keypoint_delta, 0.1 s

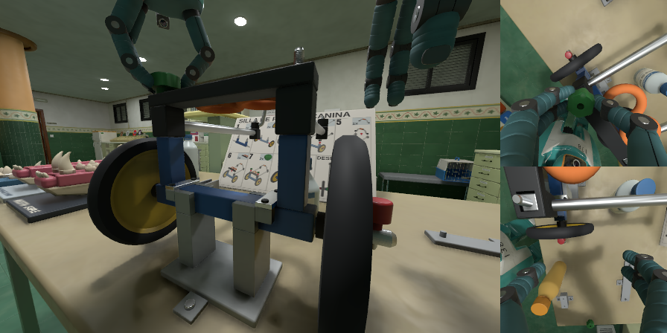R 134 -58 160, -1 100 0, 46 0 89, 102, tips 0 -60 145, 12 59 147, -12 59 147. L -106 -78 233, -2 100 -2, 90 3 44, 23, tips 0 19 144, 12 -19 146, -12 -23 146. Base. Head -8 9. Camera 1075, 0 15 99, 100 0 0

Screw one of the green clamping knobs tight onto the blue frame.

R499500500501501500501501500t500500500i500501500m500500500 L501499499487500481508501520t500472485i500521491m500524491 B500500500
